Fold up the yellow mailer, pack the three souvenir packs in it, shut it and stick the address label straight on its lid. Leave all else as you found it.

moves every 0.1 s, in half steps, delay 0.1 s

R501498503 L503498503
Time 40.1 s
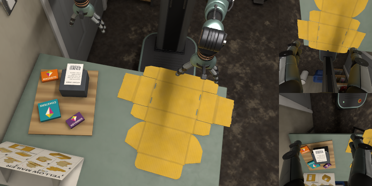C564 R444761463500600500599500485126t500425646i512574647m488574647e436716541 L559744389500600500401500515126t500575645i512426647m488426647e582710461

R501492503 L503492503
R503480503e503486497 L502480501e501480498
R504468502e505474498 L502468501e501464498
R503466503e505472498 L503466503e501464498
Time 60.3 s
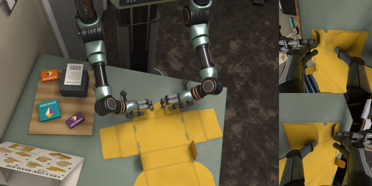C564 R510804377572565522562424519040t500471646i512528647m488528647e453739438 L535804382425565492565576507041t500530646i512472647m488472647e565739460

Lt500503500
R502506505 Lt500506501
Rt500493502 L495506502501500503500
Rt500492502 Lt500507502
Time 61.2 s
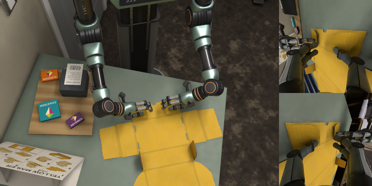C564 R507803376572566521563425519043t500467646i512528647m488528647e449739438 L538803383426566492566575507044t500533646i512472647m488472647e568739462

R436454476497502512500t500498500 L568454502503500488500t500501501
R431464463497504514500t500505499 L579464491502498486500t500495499
R423476445496506516500t500507499 L591476477502494484500t500494499
R417486432496508516500 L602486468502492484500t500494499
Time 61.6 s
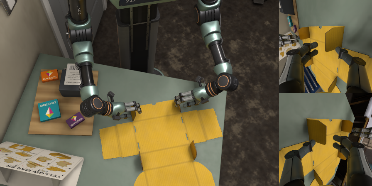C564 R492795369566573518571432520044t500466646i512528647m488528647e437738434 L555795381433574492573568509044t500533646i512472647m488472647e580738462

R417496428497508514500 L605496465501492487500
R416506429497508507500 L605506465501492492500
R419512433499508502500 L602514468500492496500
R417520432499508502500 L602520468499492497500
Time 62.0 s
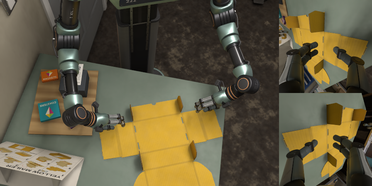C564 R473795353561578513577438516040t500470646i512528647m488528647e427733421 L578795373439579489577562515040t500529646i512472647m488472647e595734454

R426526438499506502500 L592526470500494500500
R454542460 L558540478500496500500
R487554484 L519552490
R504542500498502499500 L496542498
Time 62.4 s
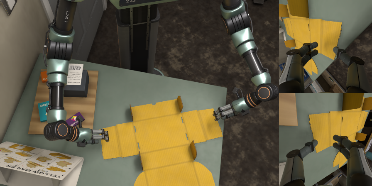C564 R461803341561578511577438513040t500470646i512528647m488528647e427730410 L594803368440579487577562518040t500529646i512472647m488472647e600731444

R507522503497502501500 L491524501
R512510507 L487510501
R515502506 L483502500
R517500507 L481500499
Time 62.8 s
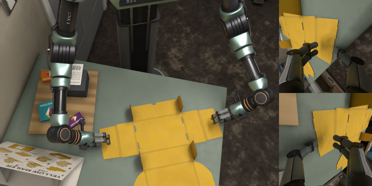C564 R463808342561579509578438513039t500472645i512528647m488528647e429731410 L592808367440579487577562518040t500529646i512472647m488472647e598731442

R517500505 L484500498
R514500503 L487498499
L489500500
Lt500498499
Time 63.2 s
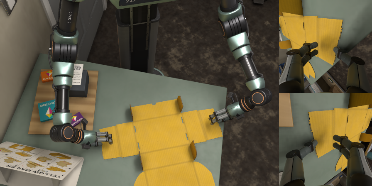C564 R465808342560580509578439514041t500469645i512528647m488528647e430731410 L590807367441580487578560518042t500531646i512472647m488472647e597732443

hold
R509500504t500502500
R511494505 L493494501t500497500
R513484505 L493484501
R511478505t500504500 L491476501t500495500
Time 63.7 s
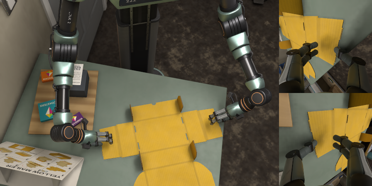C564 R465807342560580509578439513043t500468646i512528647m488528647e429732411 L590807367441580487578560518043t500532646i512472647m488472647e597732444

R511474505 L488472502
R513472505t500507499 L485470500t500492499
R517470505t500509499 L481472499t500491499
R522470505t500510498 L475472498t500490498
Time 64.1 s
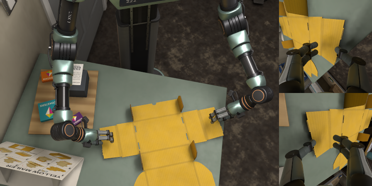C564 R466802342560580509579440514045t500465646i512528647m488528647e428732414 L589801366441580487578560518045t500534646i512472647m488472647e597732446

R526470504t500512498 L469472496t500489498
R533472505t500513498 L461474495t500488498
R539476505t500513498 L452478491498498506500t500487498
R545484505t500513498 L445484491t500487498
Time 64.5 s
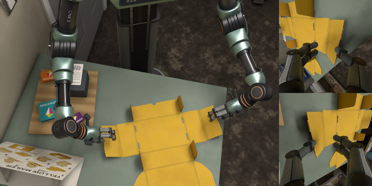C564 R470795343559581509579441514043t500468646i512528647m488528647e429733415 L585795366443581487579559518043t500532645i512472647m488472647e595733448

R549492507t500511498 L442494489
R550500505 L446502489
R545500505t500497502 L456502491t500505503
R528500505502498496500t500491504 L474502494t500509504
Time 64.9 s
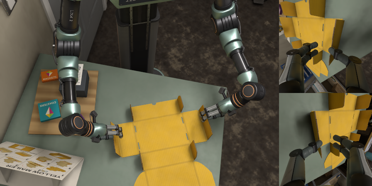C564 R478792344560579509578439513026t500485641i512528647m488528647e434735417 L574792363441580486578561518026t500516642i512472647m488472647e588735448

Rt500490503 Lt500512504
R501496503t500492502 Lt500514504
Lt500516504
Rt500497500 Lt500517504
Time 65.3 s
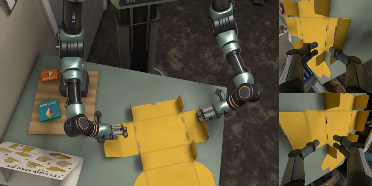C564 R481793345561579511577438514037t500473646i512528647m488528647e435735416 L572792363440579486577561518030t500519643i512472647m488472647e588736448

Lt500518504
Lt500519504
Lt500520504
Lt500521503
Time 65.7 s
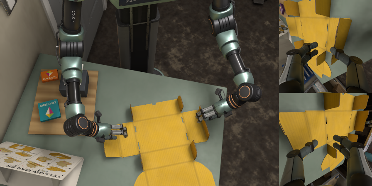C564 R481792345561578511577438514039t500471645i512528647m488528647e435735416 L572791363440579485577561518032t500522644i512472647m488472647e588736447

Lt500522503
Lt500523503
L502512505t500523503
Lt500524503
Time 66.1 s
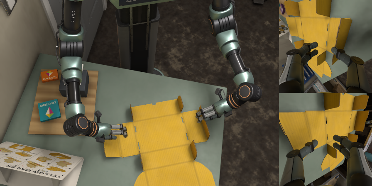C564 R481792345561578511577438514039t500471645i512528647m488528647e435735416 L572791362440579485577561518035t500525644i512472647m488472647e588736447

R502494501 L504508506t500524503
R501470507499502502500 L513486510502500501500t500524503
R504452523498502504500t500501500i500499500m500499500 L519468512506494502500t500524503i500499500m500499500
R520464562498498510500t500505499i500496499m500496499 L508468507519478508500t500506501
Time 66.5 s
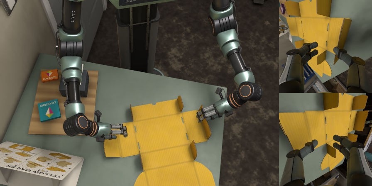C564 R481789345560579510578439513039t500471645i512528647m488528647e433735419 L574788363441579486577561519054t500543647i512472647m488472647e590735449

R536486599498496516500t500504500i500496500m500496500 L494478504528464511500t500502499i500501500m500501500
R543500617496496520500t500507499i500495499m500495499 L486488503533456514500t500485497i500509497m500510497
R545510613495496522500t500514496i500489497m500489497 L484494502536452512500t500495498i500498500m500498500
R540526594497498518500t500502500i500498500m500498500 L485496500536452512500t500490499
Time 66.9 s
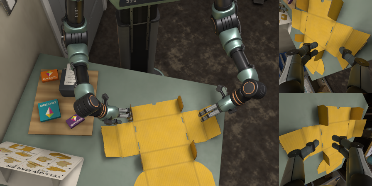C564 R488786366549586509585450517029t500477645i512523646m488523646e445738442 L572784364438577486562559552048t500541646i512476645m488476645e590735449

R529536566499498513500t500509497i500492498m500492498 L486498498536454512500t500499500
R515526536t500496502i500503502m500503502 L484498498538452513500t500493500i500496500m500496500
R504508512t500496502 L482498497536452512500t500496500i500497500m500497500
R497500501499500502500 L481496499536452512500
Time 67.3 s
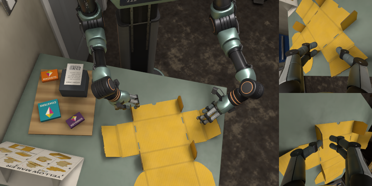C564 R494792378542590508588457518018t500483644i512518645m488518645e454737451 L570784363436575485532544584048t500535645i512470646m488470646e588736450

L478496500536452512500t500499500i500498500m500497500
L475500498536452512500t500501500i500498500m500498500
L463508496533456514500
L429524489523470513500
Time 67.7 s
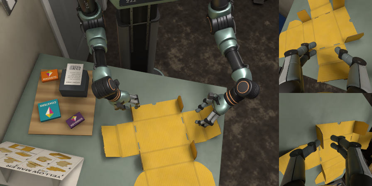C564 R493792378542591508589458518026t500478646i512521647m488521647e454737452 L564784362435574482496521598049t500534645i512468646m488467646e584737450

L401540484511486511500
R497500501 L389548481503496510500
L393554482499500508500
L419564487498500506500
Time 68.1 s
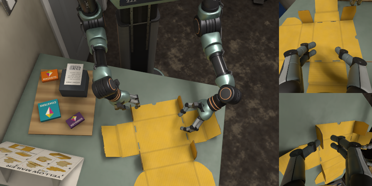C564 R493792378542591508589458518026t500478646i512521647m488521647e454737451 L543793358431569481485512598050t500534645i512467646m488467646e567738445

L444570490497500503500
L465568495
L481558499
L491542501
